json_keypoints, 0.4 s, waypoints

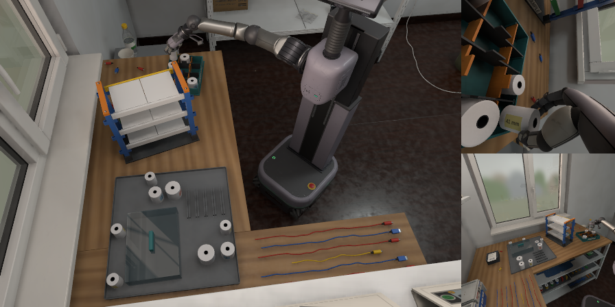R 283 -739 102, -5 -50 -87, 100 -10 0, 35, tips 14 13 104, 20 61 106, 5 61 105, -8 37 47. Base. Camera 1047 414 1207, -39 -38 -84, -69 72 0
{"arm": {"points": [288.2, -679.3, 206.2, 255.2, -736.4, 102.3, 309.8, -741.8, 102.3], "thumb": [13.8, 13.4, 104.5], "index": [20.1, 60.7, 105.6], "middle": [5.1, 61.1, 104.9], "ring": [-8.2, 36.5, 47.0]}, "base": [0.0, 0.0, 0.000]}

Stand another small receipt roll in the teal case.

{"arm": {"points": [288.5, -679.0, 195.2, 262.7, -736.4, 91.1, 302.5, -740.3, 91.1], "thumb": [13.8, 31.4, 101.5], "index": [19.1, 52.4, 103.7], "middle": [5.4, 52.6, 102.3], "ring": [-8.2, 36.6, 47.0]}, "base": [0.1, 0.0, 0.000]}
